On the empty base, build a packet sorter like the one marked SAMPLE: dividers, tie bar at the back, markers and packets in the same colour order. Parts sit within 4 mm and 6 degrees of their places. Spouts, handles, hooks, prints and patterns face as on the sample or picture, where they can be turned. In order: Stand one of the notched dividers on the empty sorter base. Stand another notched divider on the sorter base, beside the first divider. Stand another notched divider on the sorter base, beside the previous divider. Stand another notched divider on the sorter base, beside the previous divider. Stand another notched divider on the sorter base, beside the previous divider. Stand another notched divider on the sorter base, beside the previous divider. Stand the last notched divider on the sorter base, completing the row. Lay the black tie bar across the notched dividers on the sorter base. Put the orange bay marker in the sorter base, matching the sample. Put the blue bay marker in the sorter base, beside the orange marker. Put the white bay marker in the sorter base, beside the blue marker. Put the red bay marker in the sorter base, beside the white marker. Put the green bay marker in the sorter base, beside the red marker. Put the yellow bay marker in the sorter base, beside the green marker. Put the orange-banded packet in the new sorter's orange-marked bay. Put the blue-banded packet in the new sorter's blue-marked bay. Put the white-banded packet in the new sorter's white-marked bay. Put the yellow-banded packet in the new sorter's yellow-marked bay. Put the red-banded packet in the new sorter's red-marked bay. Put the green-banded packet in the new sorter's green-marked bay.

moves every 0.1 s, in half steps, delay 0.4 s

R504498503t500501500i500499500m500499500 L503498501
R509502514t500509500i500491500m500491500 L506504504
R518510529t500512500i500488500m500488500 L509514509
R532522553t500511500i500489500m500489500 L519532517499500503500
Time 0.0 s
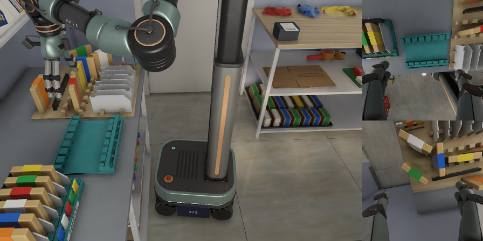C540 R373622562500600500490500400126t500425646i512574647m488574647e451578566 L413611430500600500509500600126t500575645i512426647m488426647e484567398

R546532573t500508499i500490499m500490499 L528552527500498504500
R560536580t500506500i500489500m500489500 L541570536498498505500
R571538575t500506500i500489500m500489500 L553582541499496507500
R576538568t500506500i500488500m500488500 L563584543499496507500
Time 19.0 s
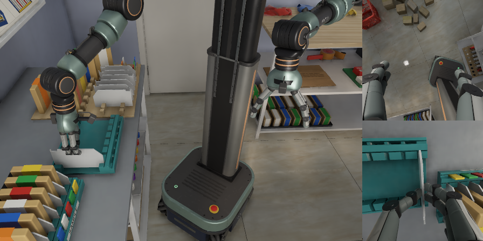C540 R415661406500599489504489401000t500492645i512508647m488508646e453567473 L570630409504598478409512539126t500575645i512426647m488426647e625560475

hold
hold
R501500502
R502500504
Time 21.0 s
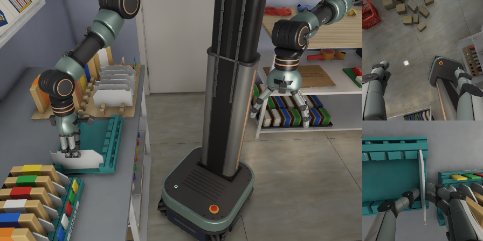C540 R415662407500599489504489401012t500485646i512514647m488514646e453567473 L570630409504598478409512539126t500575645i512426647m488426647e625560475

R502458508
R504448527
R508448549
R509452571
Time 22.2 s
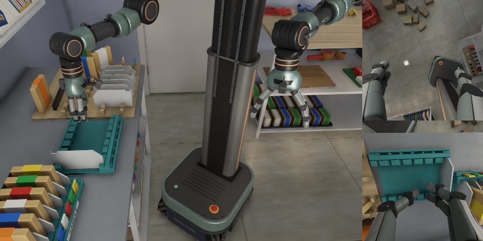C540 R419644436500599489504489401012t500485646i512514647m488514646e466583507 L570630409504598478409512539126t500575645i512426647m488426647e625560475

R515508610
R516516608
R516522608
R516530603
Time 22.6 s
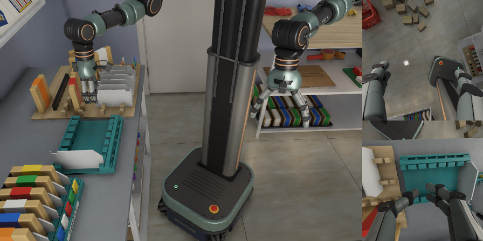C540 R422644459500599488504488401012t500485646i512514647m488514646e466582532 L570630409504598478409512539126t500575645i512426647m488426647e625560475

R514536595
R512538576
R507538552
R503528525
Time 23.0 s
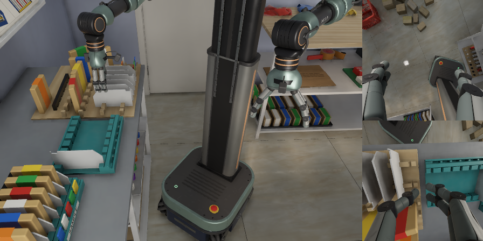C540 R426648481500599488504488401012t500485646i512514647m488514646e464572555 L570629409504598478409512539126t500575645i512426647m488426647e625560475

R502514508
hold
hold
hold
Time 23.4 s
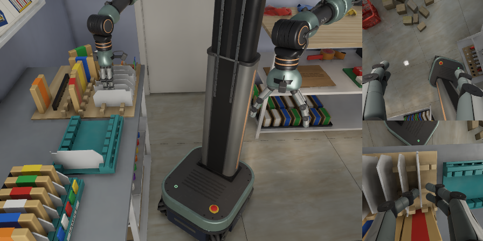C540 R427656493501599488504488401012t500485646i512514647m488514646e464567563 L570629409504598478409512539126t500575645i512426647m488426647e625560475

hold
hold
R499498498
hold
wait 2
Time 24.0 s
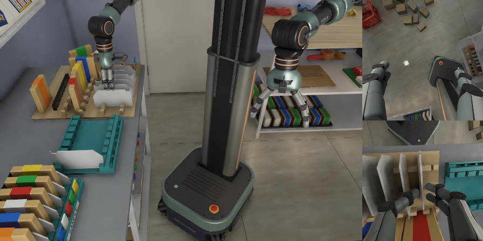C540 R427656493501599488504488401012t500485646i512514647m488514646e464567563 L570629409504598478409512539126t500575645i512426647m488426647e625560475

R500510500
R502522499
R501526497503498501500
R502522499
R502514499
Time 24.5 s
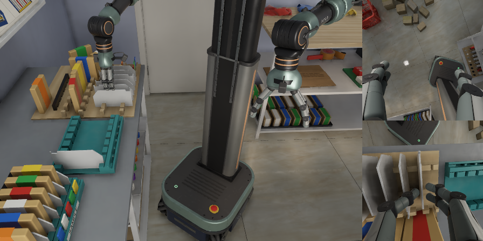C540 R427657493501599488504488401012t500485646i512514647m488514646e464568563 L570629409504598478409512539126t500575645i512426647m488426647e625560475

hold
hold
Rt500505500i500496500m500496500
Rt500506500i500495500m500495500
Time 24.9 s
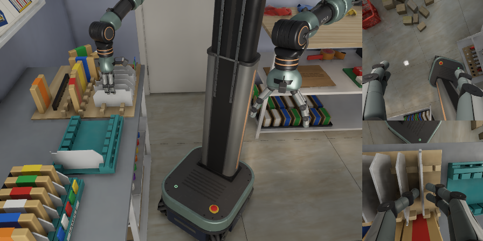C540 R428662493500599489504489401012t500485646i512514647m488514646e467570559 L570630409504598478409512539126t500575645i512426647m488426647e625560475

Ri500495500m500495500
Rt500506500i500495500m500495500
Rt500505500i500495500m500495500
Rt500502499i500499499m500499499
Rt500506496i500495497m500496497
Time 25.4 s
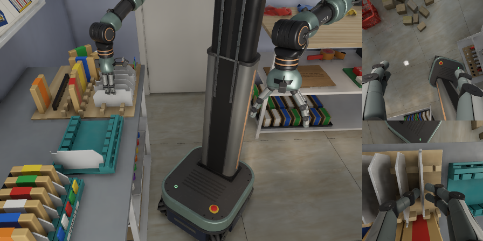C540 R427662493500599489504489401005t500489646i512510647m488511647e467570559 L570629409504598478409512539126t500575645i512426647m488426647e625560475

Rt500511494i500492496m500492496
Rt500513493i500490495m500490495
R499494498i500490496m500490496
R500474500
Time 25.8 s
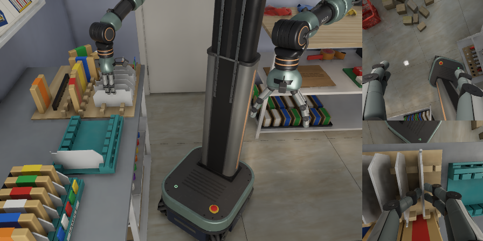C540 R428662493500599489504489401001t500491646i512509647m488509647e467570559 L570630409504598478409512539126t500575645i512426647m488426647e625560475

R498452496500504500500
R497434479500524500500
R494428459499550498500
R492430435499574498500
